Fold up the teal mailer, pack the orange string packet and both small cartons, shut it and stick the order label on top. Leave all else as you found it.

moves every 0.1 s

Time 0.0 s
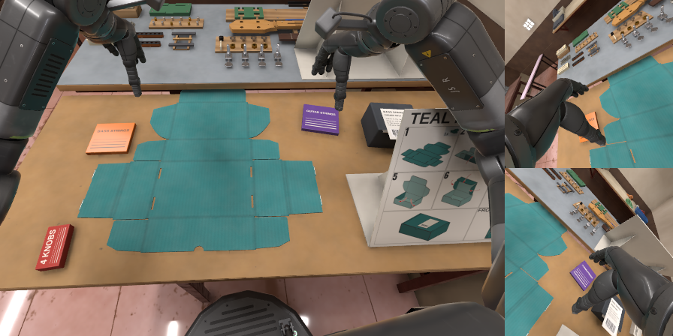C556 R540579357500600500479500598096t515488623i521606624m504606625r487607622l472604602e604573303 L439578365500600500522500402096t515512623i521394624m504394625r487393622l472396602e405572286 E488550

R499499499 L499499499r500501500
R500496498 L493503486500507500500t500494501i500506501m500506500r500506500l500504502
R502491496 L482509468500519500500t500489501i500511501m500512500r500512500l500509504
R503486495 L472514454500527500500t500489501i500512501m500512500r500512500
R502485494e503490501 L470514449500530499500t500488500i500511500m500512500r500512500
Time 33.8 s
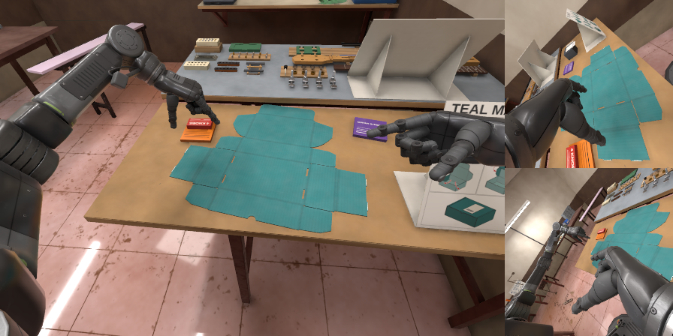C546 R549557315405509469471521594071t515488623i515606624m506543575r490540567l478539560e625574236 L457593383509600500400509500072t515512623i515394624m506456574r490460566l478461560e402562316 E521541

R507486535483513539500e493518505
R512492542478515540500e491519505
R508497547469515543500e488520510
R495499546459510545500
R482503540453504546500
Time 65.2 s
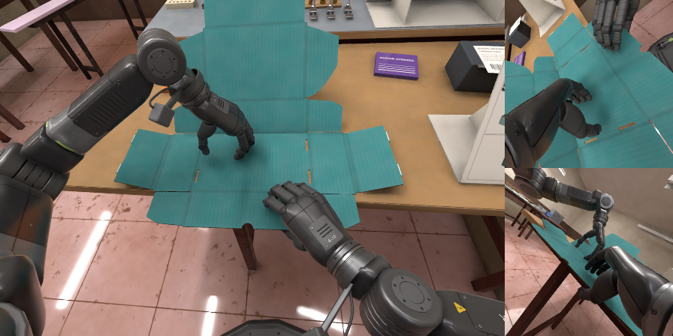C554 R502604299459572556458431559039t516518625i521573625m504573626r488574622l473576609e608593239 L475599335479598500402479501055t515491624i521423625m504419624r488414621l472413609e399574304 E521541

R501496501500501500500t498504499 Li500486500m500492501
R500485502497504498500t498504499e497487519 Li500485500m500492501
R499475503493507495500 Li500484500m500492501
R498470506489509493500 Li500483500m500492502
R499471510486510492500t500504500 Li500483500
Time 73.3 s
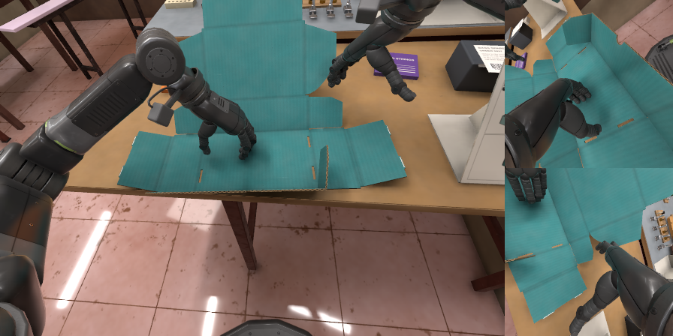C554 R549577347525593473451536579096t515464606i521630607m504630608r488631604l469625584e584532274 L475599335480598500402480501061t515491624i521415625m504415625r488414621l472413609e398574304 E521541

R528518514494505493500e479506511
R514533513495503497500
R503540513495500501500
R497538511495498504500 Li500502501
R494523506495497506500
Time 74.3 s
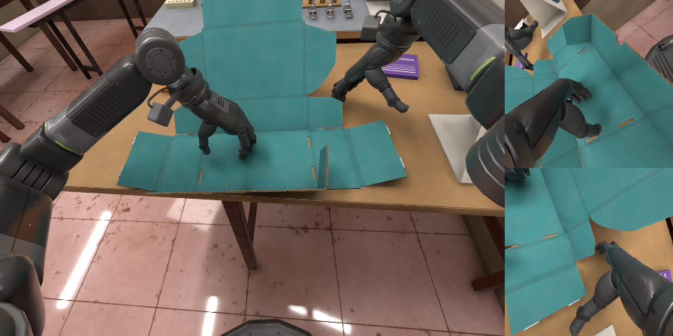C554 R552594354518588456446546570096t515464606i521630607m504630608r488631604l469625584e557544283 L475599335480598500402480501061t515491624i521416626m504415625r488414621l472413609e398574304 E521541

R497497492e523499497
R501497489 Li500502500
R501496487501500500500 Li500503500
R499496488501499501500
R499495489
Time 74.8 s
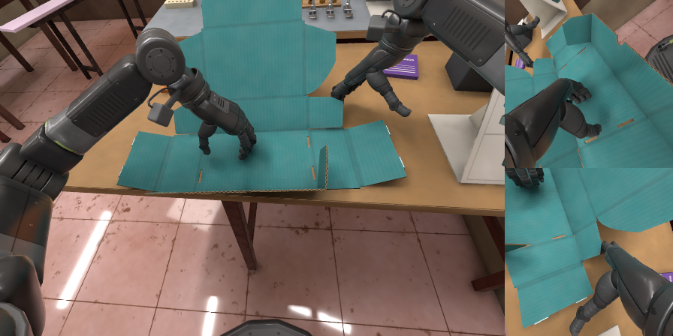C554 R551593350517588456443545569096t515464606i520630606m504630608r488631604l469625584e573543280 L475599335480598500402480501060t515491624i521416625m504415625r488414621l472413609e398574304 E521541

R499496488
R499497488500499500500i502499501
R499497489
R495494484502499500500
R487488474504499499500i502499501 Li500501500
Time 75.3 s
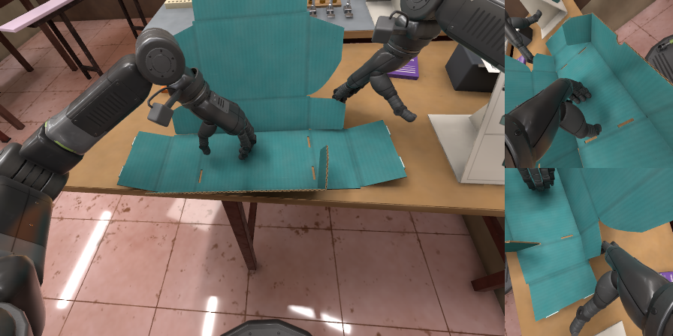C554 R550591344516589458442544569096t515464606i520630607m504630608r488631604l469625584e583542276 L475599335480598500402480501061t515491624i521416625m504415625r488414621l472413609e398574303 E521541

R478484468506502497500e530485482
R468483470507506495500e516480488
R461487476505511493500
R457492483503516495500
R456499489500521497500 Lm501500501
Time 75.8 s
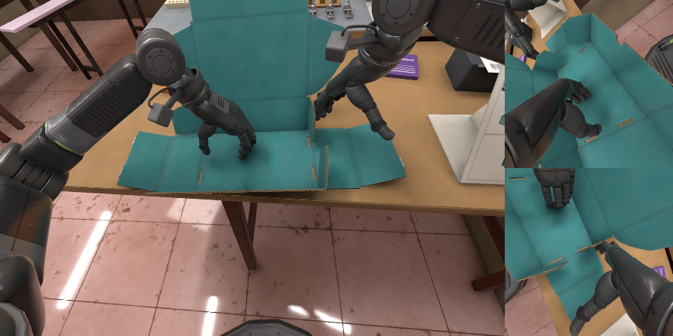C554 R535585331519591463457541580096t515464606i521629608m504630608r488631604l469625584e589533272 L475599335480598500402480501061t515491624i521415625m504415625r488414621l472413609e398574304 E521541

R457503494499524499500 Li500502501
R460507498498524499500i501501499e470494513
R464510502498524500500
R467512505499524500500
R473514507500522500500
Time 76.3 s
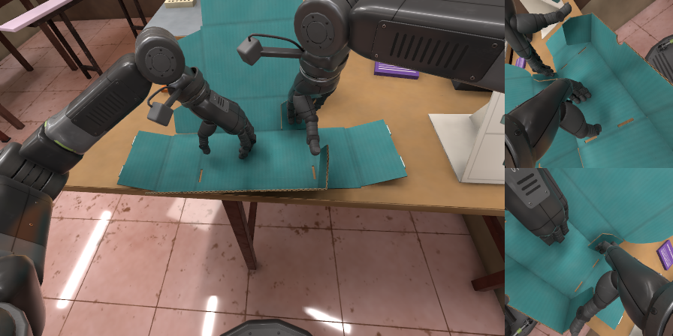C554 R514588330502590456495544590096t515464606i522629607m504630608r488631604l469625584e574531278 L475599335480598500402480501061t515491624i521415625m504415626r488414621l472413609e398574304 E521541

R481512507500516500500
R491506504500509500500
R498501501i500501500
hold
hold
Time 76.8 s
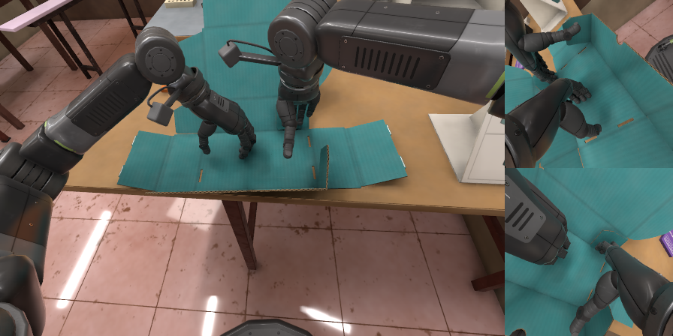C554 R508592332496590456509544589096t515464606i522630607m504630608r488631604l469625584e569532279 L475599335480598500402480501061t515491624i521415625m504415626r488414621l472413609e398574304 E521541

R501499499i499500499
hold
hold
Lm499500500
R501498498500499500500
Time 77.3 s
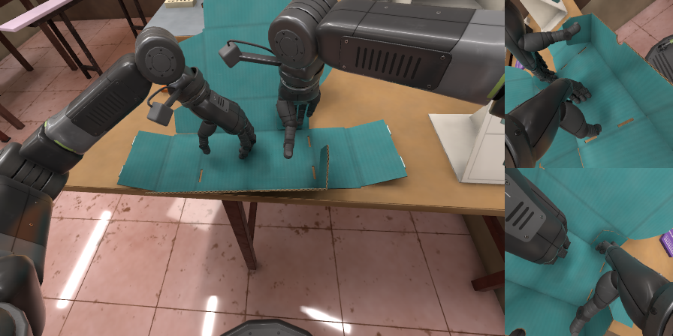C554 R508592332496590457509544590096t515464606i521629607m504630608r488631604l469625584e569532279 L475599335480598500402480501061t515491624i521415625m504415626r488414621l472413609e398574304 E521541

R502487489501492501500
R505474479502483501500
R513467477505478501500i500501500
R520468481507476501500 Lm500499500
R527471484508476502500i500500501
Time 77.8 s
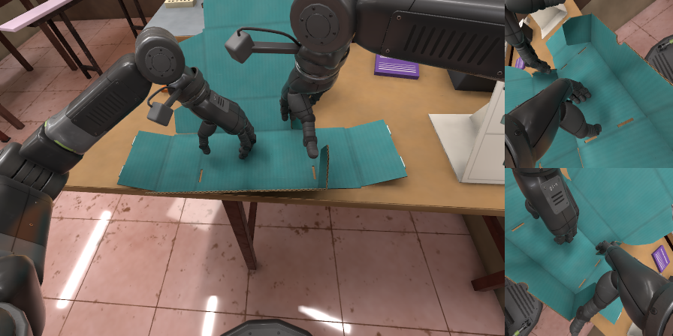C554 R514580324506593463482537591096t515464606i521631606m504630608r488631604l469625584e580527274 L475599335480598500402480501061t515491624i521415625m503416625r488414621l472413609e398574304 E521541

R532474484508476502500
R544483483508479503500 Lm501499499
R556494482508482504500
R564502481508485506500e560521453
R564505480508486506500e555522447 Lm500500501
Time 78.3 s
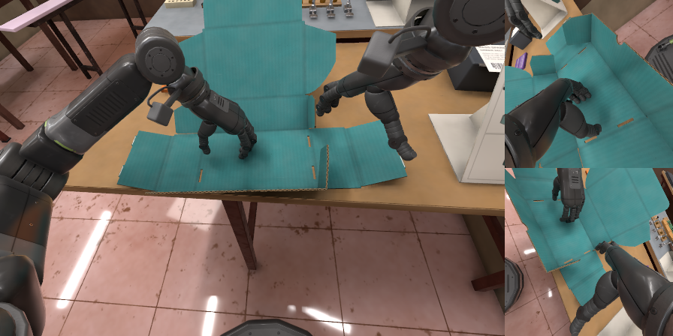C554 R538574317510598482449521583096t515464606i521630607m504630608r488631604l469625584e607532257 L475599335481598500402481501061t515491624i521416625m504415624r488414621l472413609e398574304 E521541

R561511478510488507500e550528441 Li500502500
R557518476512490509500e544534435
R552526474513493511500e538537427 Lm500501500
R549531474515495513500e528534422
R547535474515497513500
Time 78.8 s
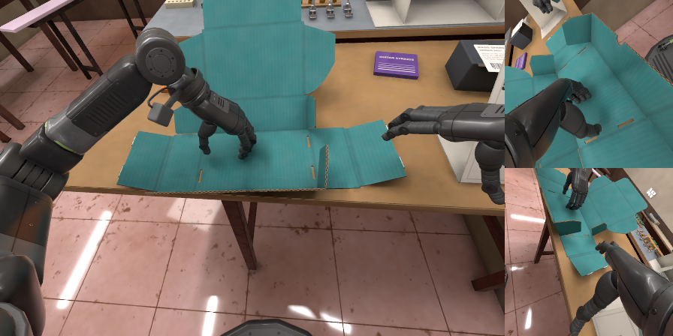C554 R566585305494600505435492575096t515464606i521630607m504630608r488631604l469625584e628548222 L475599335480598500402480501060t515491624i521416625m504415625r488414621l472413609e398574304 E521541

R544535475515497513500 Li501501501
R534539484513498511500
R521542496512499509500 Li501500501
R508545506509499507500
R499541510506500506500
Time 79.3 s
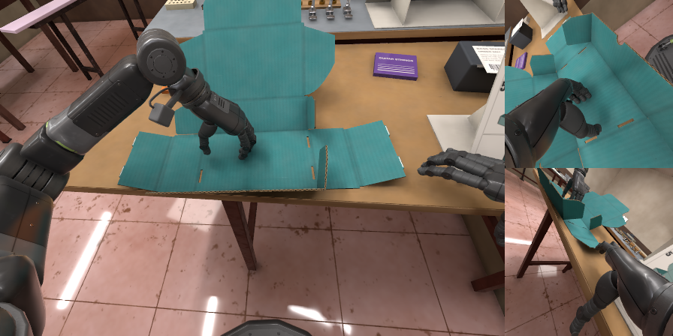C554 R580603300476594526437465569096t515464606i521630607m504630608r488631604l469625584e630559200 L475599336480598500402480500060t515491624i521416626m504415625r488414621l472413609e398574304 E521541

R482528511504500503500e499512513
R466511508
R455499506 Li500499500
R453495505
R456490505
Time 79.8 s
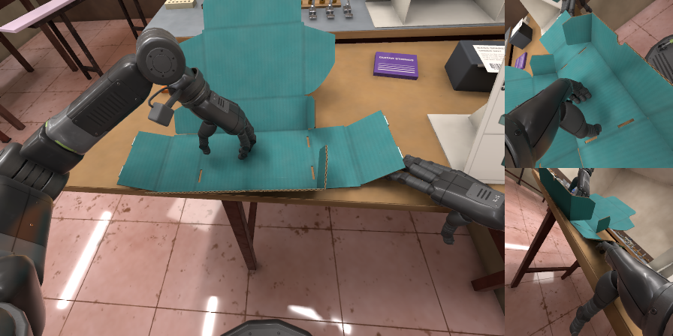C554 R564612305472591530438459567096t515464606i521630607m504630608r488631604l469625584e629562209 L475599335480598500402480501060t515491624i521416625m504415625r488414621l472413609e398574304 E521541

R458485505499500499500
R458480505497500498500
R460476505496500496500i502501499 Li500497500
R463476505496500495500 Li500494500
R469481505496500495500i502501498e491493533 Lm499498501
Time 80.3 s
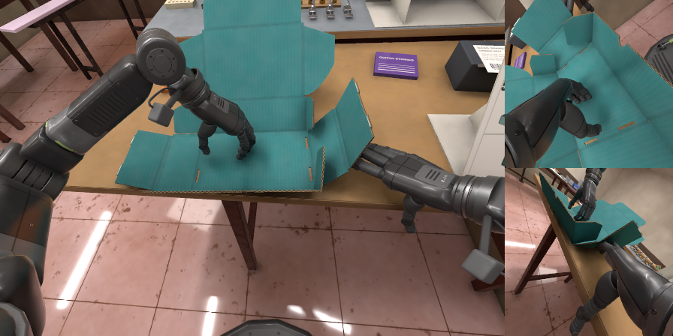C554 R544603307476594526436465569096t515464606i520628608m504630608r488631604l469625584e627559225 L475599335480598500402480501058t515491624i521419625m504416625r488414621l472413609e398574304 E521541

R491494501498500498500i502502498e498494510 Li500493500
R518507497502500501500 Li500492500
R534514494503500503500i502503498 Lm500498501
R538514493503500503500 Li501492500
R537507495i501502499 Li501491500m500498501
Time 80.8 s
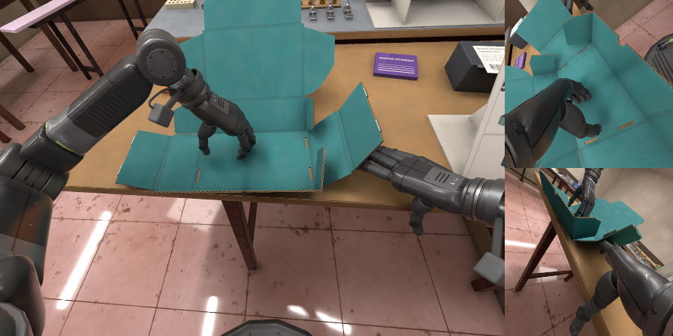C554 R552606306475593527437464568096t515464606i522630606m504630608r488631604l469625584e629558219 L475599335480598500402479501059t515491624i521418625m504416625r488414621l472413609e398574304 E521541

R537499496500500500500i499500501
R536491497498499498500i499499501 Li501490500
R535486498497500497500
R530479500496500496500 Li501489501m499498502
R524474502495500496500
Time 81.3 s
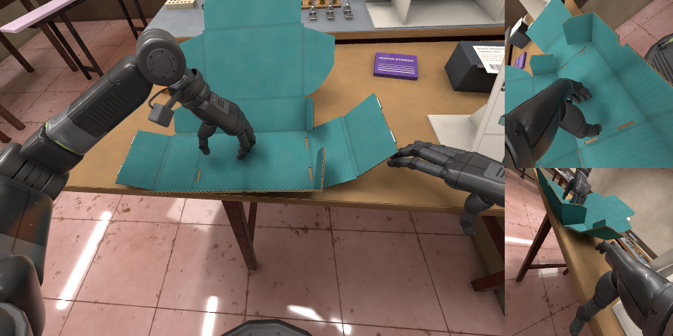C554 R570601305478595524436468570096t515464606i521630607m504630608r488631604l469625584e630555209 L475599336479598500402479501059t515491624i521418625m504416625r488414621l472413609e398574304 E521541

R515479503496500497500 Li501488500
Li501487499
R500499500 Lm499498501
hold
Li500488499m499497500
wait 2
R499500501
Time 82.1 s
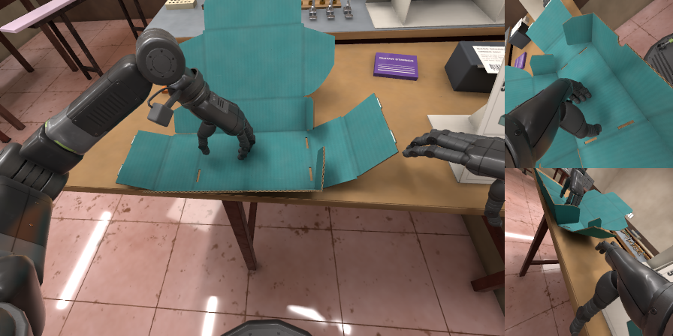C554 R574596306481596520435472571096t515464606i521630607m504630608r488631604l469625584e631554210 L475599335480598500402480501061t515491624i521415625m504415625r488414621l472413609e398574304 E521541

hold
hold
hold
R498479488495497494500t500504505i500495505m500495505r500495504l502495506e501486499
R495458477490495490500t500510509i500489509m500489509r500490509l502490510e500476502
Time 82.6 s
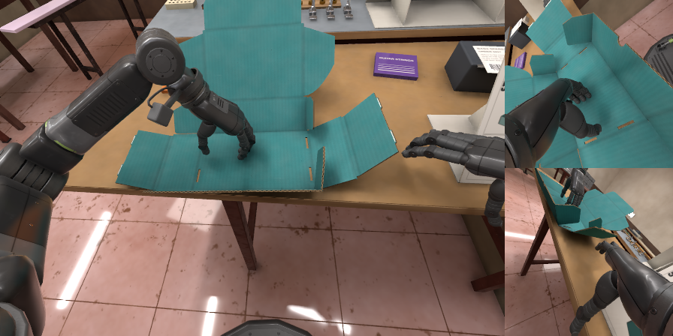C554 R574596306481596519435473571096t515464607i521630607m504630608r488631604l470624584e631552210 L475599335480598500402480501061t515491624i521415625m504415625r488414621l472413609e398574304 E521541

R484450475488498488500t501512509i500487510m500487510r500488510l502489511e498472511 Lm500498501
R471458480487502489500t501510507i500486510m500487509r500488509l501490509e496473523
R456471491488508491500t500507504i500487508m500487508r500487508l500490508e491472539
R445481500490513493500t500504502i500487507m500487506r500487507l500490507e486470549
R439488505492516494500t500503501i500486504m500487503r500488504l500490506e477467558
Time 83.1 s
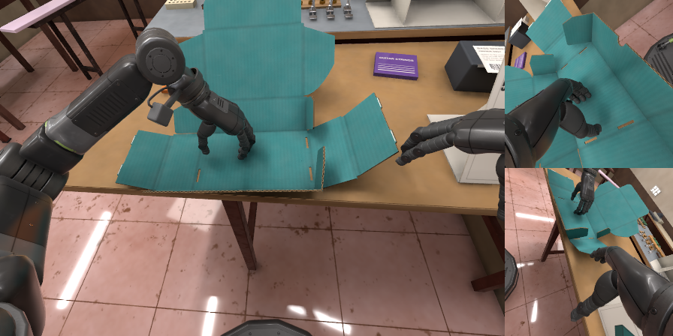C554 R558576296500600498437502578096t515479618i521608623m504608624r488610620l472606601e627537224 L475599335480598500402480501061t515491624i521415625m504415625r488414621l472413609e398574304 E521541

R439489505492517494500t500505502i500488502m500488501r500488502l501490505
R439491506492518495500t500508504i500491500m500489500r500488500l501494503
R441492508493518496500t500508504i500491500m500487500r500488500 Lm500499500
R445497511494519497500t500510503m500488500r500489500e448469550
R448501514494520498500t500510502i500493500m500495500r500495500l500499501
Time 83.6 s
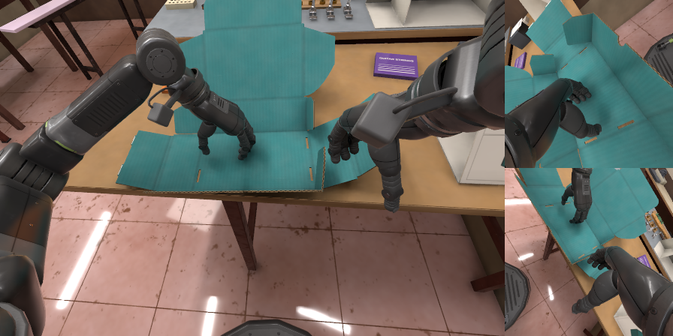C554 R527572299507598483465518592084t515490623i521591625m504588625r488590622l473597606e606520254 L475599335480598500402480501061t515491624i521415625m504415625r488414621l472413609e398574304 E521541

R451505516495521499500i500494500m500497500r500495500l500494503
R453509517495522499500t500509500l500492503
R459514517496520499500t500513500l500495502e449495529 Lm501500501
R467521515497516500500t500506501i500497500m500498500l500496501e456501523
R482531511498509500500t500516501i500491500m500494500 Li499490500m500501501
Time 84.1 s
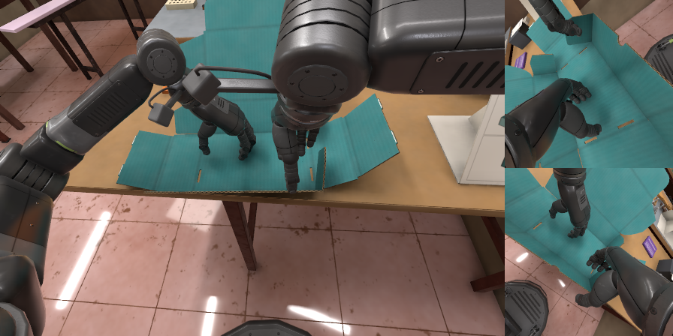C554 R505578308501596473499527596064t515505624i521584625m504585625r488585622l472590609e580516271 L475599335480598500402480501062t515491624i522415625m504414625r488414621l472413609e399574304 E521541

R495535506t500503500i500501500m499500500
R501525502t500510499i500497500m500498500
Rt500496499i500505500m500503500 Li499490499
hold
hold
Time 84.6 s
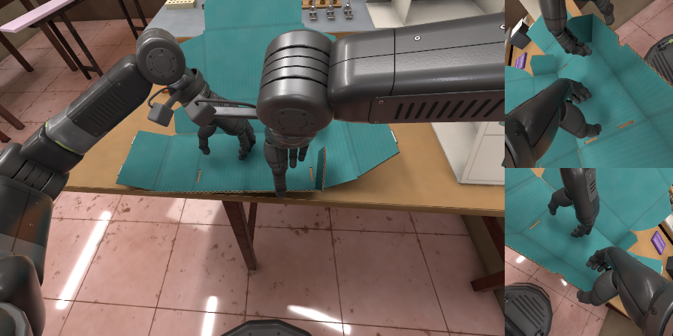C554 R503588309500596472501528596058t515510624i521584625m504584625r488585622l472588609e577521274 L475599335480598500402480501061t515491624i521415626m504415626r488414621l472413609e399574304 E521541

Li499490499m501501500
hold
hold
R502499499
hold
Lm500501500
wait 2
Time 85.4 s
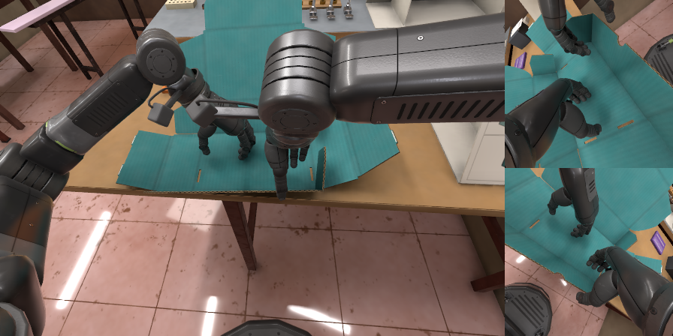C554 R503588309500596472501528596061t515509624i521585625m504585625r488585622l472588609e577521273 L475599335480598500402480501061t515491624i521415625m504416625r488414621l472413609e399574304 E521541

R500505502500501500500t500506500i500495500m500495500r500495500l500495500 Li499491500
R500511505 Lm499500500
R500515506499501500500t500506500i500495500m500495500r500495500
R501514507498500501500t500499500i500495500m500495500r500495500l500496500 Lm500499500
R501513506498500501500t500498500i500495500m500495500r500495500l500496500
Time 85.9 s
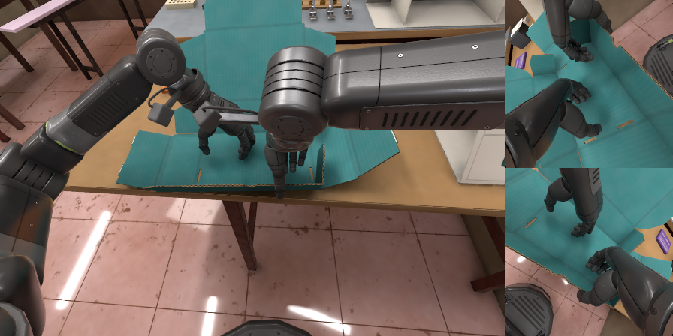C554 R503594312499595470502530595052t515511624i521577625m504578625r488578622l473581609e577524275 L475599335480598500402480501061t515491624i521415625m504416625r488414621l472413609e399574304 E521541

R501513505497500500500t500499500i500495500m500495500r500495500l500496500
R501513505497500500500i500495500m500495500r500495500l500496500
R501512504497500500500i500495500m500495500r500495500l500496500 Li500492500
R501507503i500495500m500495500r500495500l500496500
Rt500501500i500495500m500495500r500495500l500496500e497499501
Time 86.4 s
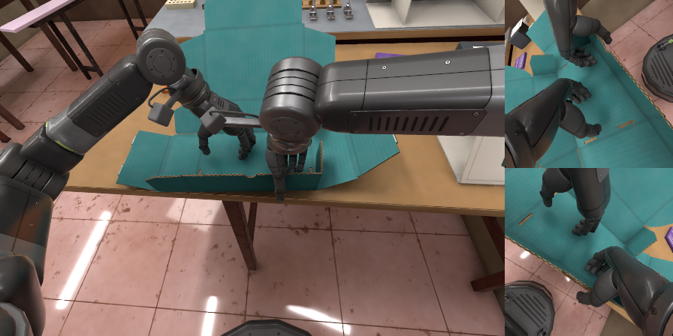C554 R503599314499594466502534594045t515510624i521569625m504570625r488570622l472574609e575529277 L475599335480598500402480501061t515491624i521415625m504415625r488414621l472413609e399574304 E521541

Ri500495500m500495500r500495500l500496500
Ri500495500m500495500r500495500l500495500
Ri500495500m500495500r500495500l500495500
Ri500495500m500495500r500495500l500495500
R500504499i500495500m500495500r500495500l500494500
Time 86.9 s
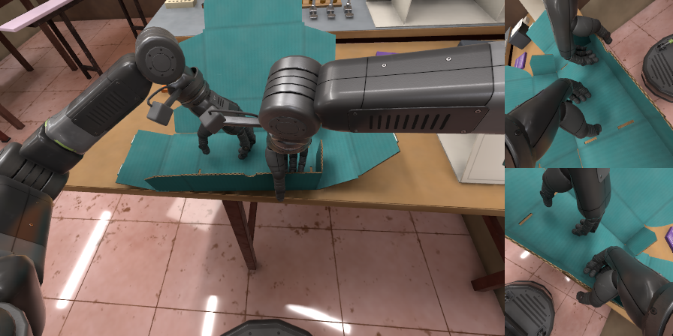C554 R503599314499594466502534594037t515510624i521562625m504562625r488562622l472567609e575528277 L475599335480598500402480501061t515491624i521415625m504415625r488414621l472413609e399574304 E521541

R500507500i500495500m500495500r500495500l500494500
R501507499i500495500m500495500r500495500l500494500
Ri500495500m500495500r500495500l500494500
R501504499i500496500m500495500r500495500l500494500
Ri500496500m500495500r500495500l501494500
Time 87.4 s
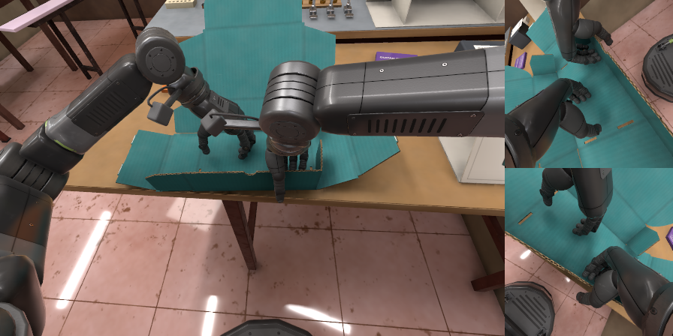C554 R503600314499594467502533594030t515509624i521553625m504554625r488554622l472557610e575529277 L475599335480598500402480501061t515491624i521415625m504415625r488414621l472413609e399574304 E521541

R501503499t501513500i500498499m500499499r500495500l501494500 Li500493500
R500503499499501500500t501514500i500498499m500500499 L499506500500501503500
R498502501499502500500 L498506503500502503500
R494502503500504500500t500507500 L495506507500504503500
R489501506500506500500t500505500 L493506511500505503500
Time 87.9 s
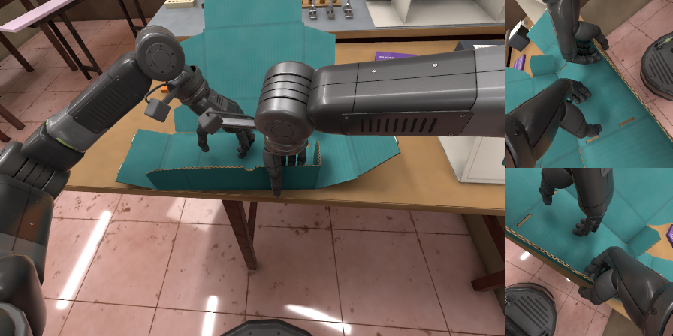C554 R501601315498594467506533594016t515521624i521551624m504553624r488550622l473552610e573529278 L474599337480598500402480505062t515491624i522412625m504415625r488414621l472413609e399574305 E521541

R488501507500506500500t501509499i500494500m500495500r500497500l500497500e486508506 L492507513500506503500
R489501506500505500500e489512506 L493507511501505503500i498497500
R492501503499504500500t501508499r500498499e491510505 L494507507501503503500i498499501
Ri499495498m500497499r500496498e494506503 L496507504
Li498501501
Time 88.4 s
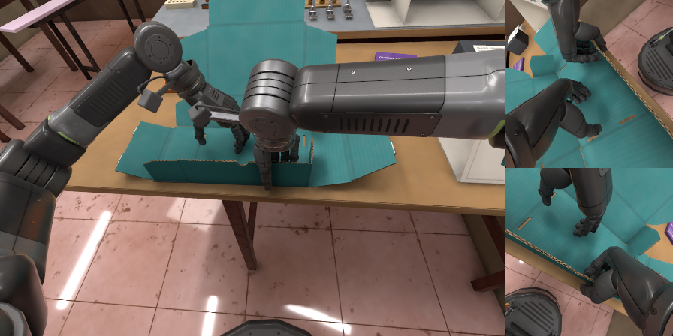C554 R498601317495594467512533594007t514526623i521548625m504550625r487549622l473549610e570533280 L472599341481598502403480512063t515491624i522411626m504415625r488414621l472413609e400574305 E521541

Ri499495498 L498507501501500503500
Rt502505499i499494497m500497498 Li497503500
Lt500504500i497500499m500496500r500497500l500497500
L498498499501495504500t500509500i497493499m500491500r500491500l500494499
L498486496501490504500t500514500i497486499m500486500r500488500l500491497
L495471494501491502500t500516499i497481497m500483500r500487500l500490496
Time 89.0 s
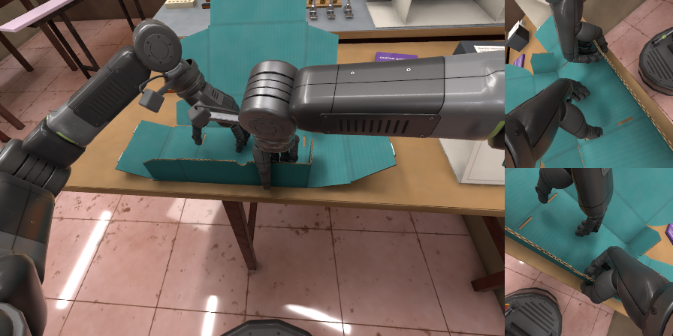C554 R497601317495594468512533594005t515528622i520548624m504549624r487548622l473549610e570532279 L471597340479598501403479506080t515500625i519403625m504406625r488406622l472407608e400573305 E521541

L489459493t500517496i501485496m500483498r500483498l500485492
Rt500503500i500494498m501497499r501496498 L484456493500498500500t500517493i502487494m500483494r500481494l500484490
L482457493500499499500t502517491i503487491m500485491r500482491l499484488
L483462490501496492500t499517489i501486489m500483487r500484489l498485487
L484468485503492484500t499514489i501486489m500489491r500486488l497486486
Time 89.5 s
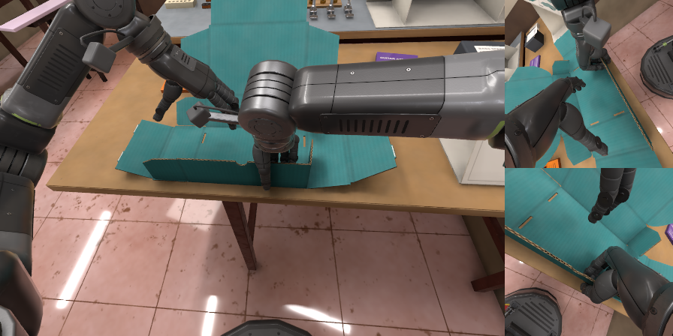C554 R497601317495594468512533594006t515528623i521548625m504549625r487548622l473549610e570532279 L464577337483599501401483500096t516527615i521380615m504380616r488379613l472385594e394565303 E521541

L486478482503490480500t500508492m500490492
L489485482504489479500t500504495i500495496e452484451
L493490483503490479500r500498499
L495492483503491481500t500501499
L496492484503492482500e468433435
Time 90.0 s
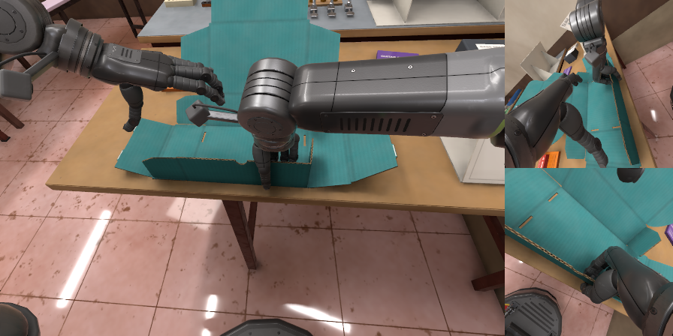C554 R497600317495595468512533594006t515528623i521548625m505549625r487547621l473549610e570532279 L460568328518598507403519482096t515536606i521370607m504370608r488369604l469375583e372553277 E521541

L495492484504491480500e478428431
Rt500503500i499493497r501497499 L493492484504488478500e487450434
L492493484504487477500
L493493486503489480500
L496495492502494488500
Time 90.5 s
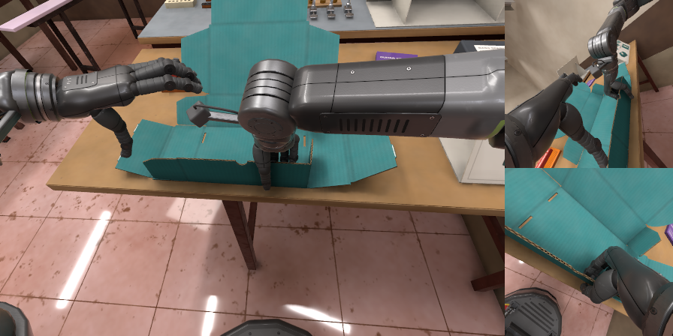C554 R498601317495595468512533594006t514527623i522548625m505549625r487547622l473549610e570532279 L458565321549585520421553468096t515536606i521370607m504370608r488369604l469375583e365533247 E521541

hold
L502500500
hold
hold
hold
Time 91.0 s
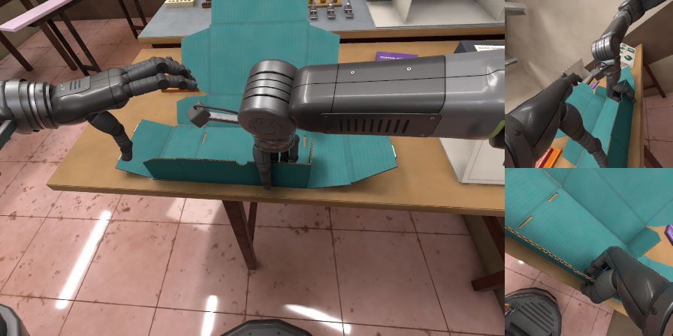C554 R498601317495595468512533594006t514527623i522547625m505549625r487547622l473549610e570532279 L458565320552583521424556468096t515536606i521370607m504370608r488369604l469375583e364534246 E521541

L502518500e498511504
L504537502e497522509
L505547505501499501500e498527513
L505544510e499524516
L505531522500496502500e502516524
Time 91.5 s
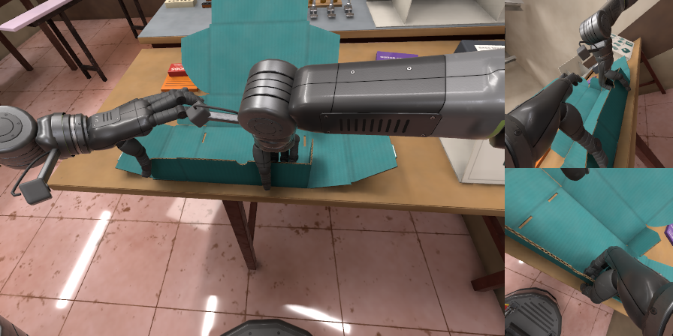C554 R498601317495595468512532594006t514527623i522547625m505549625r487547622l473549610e570532279 L459581323551583523424556467096t515536606i521370607m504370608r488369604l469375583e364543251 E521541

L505519535499494502500
L507511537499492503500
L511509533499490503500
L515507527499491503500
Ri498492497m500497498 L518506519499493503500
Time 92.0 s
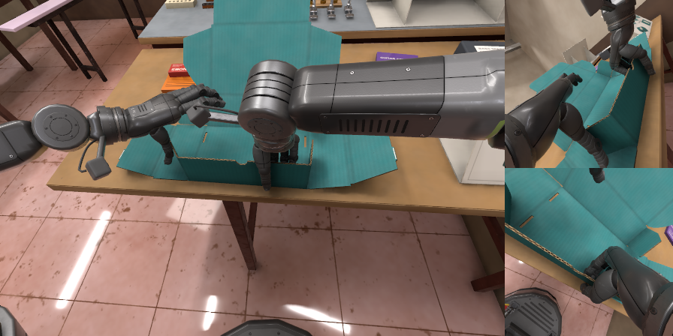C554 R498601317495595468512533594006t514527623i522547625m505549625r487547622l473549610e570532279 L463589340544586527427552456096t516537606i521370607m504370608r488369604l469375583e367547267 E521541

L520505513498495503500
L521504510498496503500
L521505509498496504500
Rt500505500r501497498 L525506503498494505500
Rt501506499i500492496 L529507496497491505500
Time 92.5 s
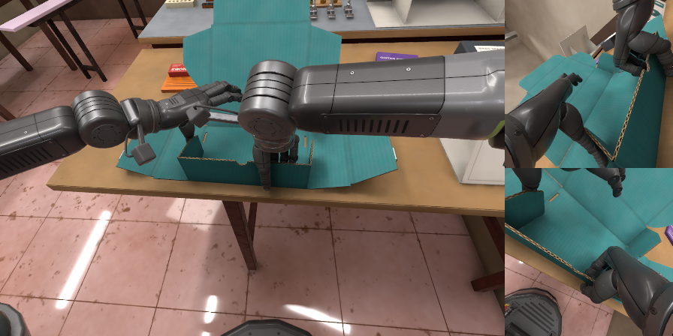C554 R498601317495595468512532594006t514527623i520547625m504548624r488547622l473549610e570532279 L474593345536590526427545448096t515537606i521370607m504370608r488369604l469375583e373554279 E521541

Rt501508499i500491496m500497498 L530507491497490505500
L526507484497492504500t500499501
Rt500508499i498489495m500496498 L521505479498494503500
Rt500508499i497488494m500495498 L513503484
Rt500509499i496487494 L505500493
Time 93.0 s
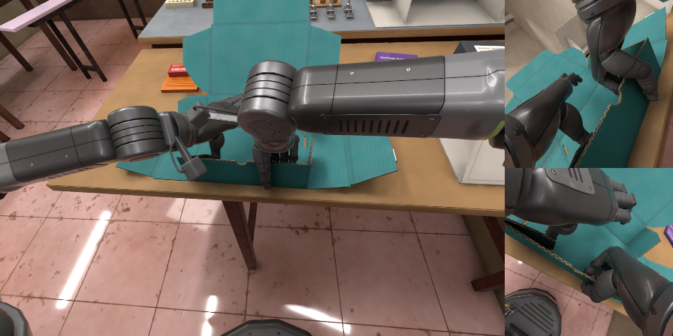C554 R498601317495595468512532594003t515529623i523547625m504548624r488547621l473549610e570532279 L485596339527593526432538437096t514536607i521370607m504370608r488369604l469375583e380562289 E521541

Rt500509498i496487493m501495497r501496498 Lt502500500
Lt502501500
Rt501510497i497485492m501494496
Lt502501499
Rt501511498i497484492 L500499499500499500500
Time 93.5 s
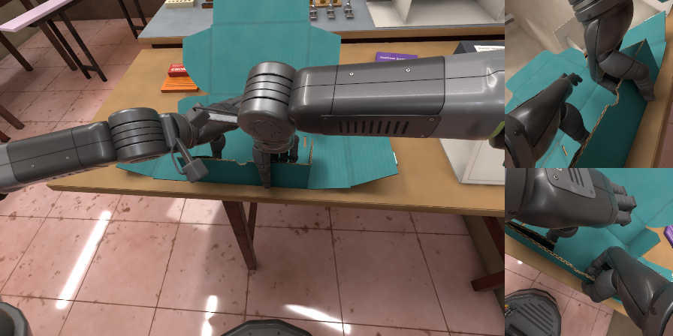C554 R497601317496595469512532594000t514532622i520547624m504547624r488547621l473549610e570532279 L485597338527593526432538437096t515536607i521370607m504370608r488369604l469375583e380562289 E521541

hold
Rt502513497i499483491m501493496 Lt501501499
hold
Rt502514496i498482490r501495498 L497488500498502502500
Rt502515495i499481490m501492496 L491470500496506505500
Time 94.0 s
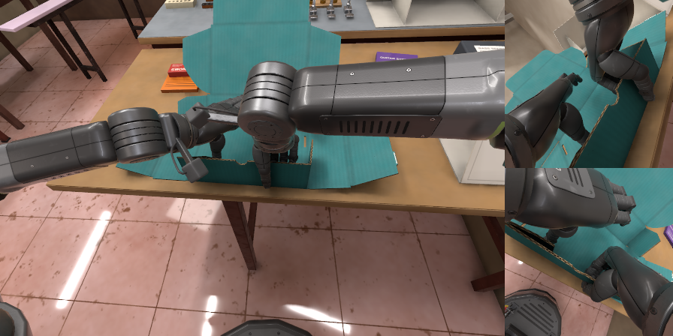C554 R497601317495595469512532594000t514532622i520547624m504547624r488546621l473549610e570532279 L485596338527593525431536437096t516536606i521370607m504370608r488369604l469375583e379561289 E521541

L479461501494509508500
Rt502517495i498480489r501495497 L467464500492512512500
Rt502518494m499492495 L459472503490511513500
Rt502519493i498480488m499491494 L458479508489506514500t500501499
Rt503520493i498479488 L460487515489500515500t499500500
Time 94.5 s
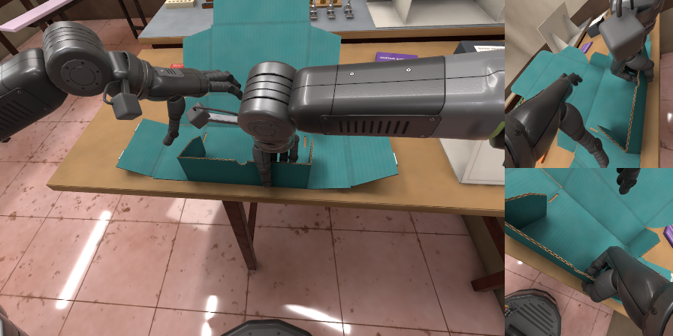C554 R498601317495595469512531594000t514532622i521546624m505547624r488546621l473549610e570532279 L467580340510599508417513445096t516537606i521370607m504370608r488369604l469375583e376553285 E521541

L461492520490494515500
Rt503522492i498478487 L463495523491491515500
L462496525491489516500
L463497525491489516500
L463498524492489515500
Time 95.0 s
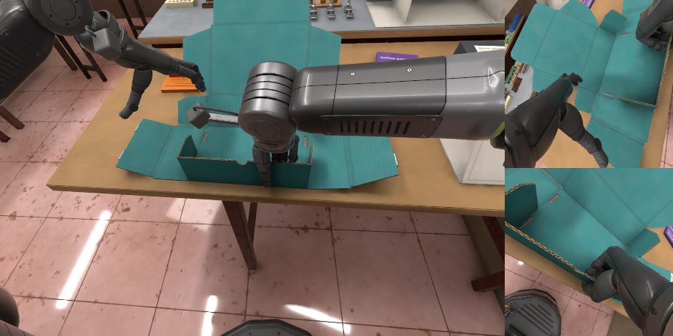C554 R497601317495595469511531594000t514532622i520546624m503547624r488546621l473549610e570532279 L446578351484598490427481434096t515536606i521370607m504370608r488369604l469375583e382552292 E521541

L463498525492489515500
L463499525492490516500
L469506524492491514500
L481522520494494509500
L493536516495497504500
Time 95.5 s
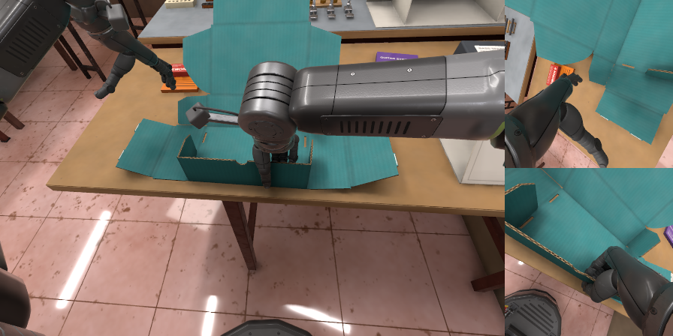C554 R497601317495595469511531594000t514532622i520546624m503547624r488546621l473549610e570532279 L429581363467590472445457429096t515536606i521370607m504370608r488369604l469375583e389552300 E521541

L501542513495500500500
L507535508493503495500
L512518500490505489500
L513502489489507487500e504502503
Ri498477486m503490494r500496498 L507490473494506491500e487497489
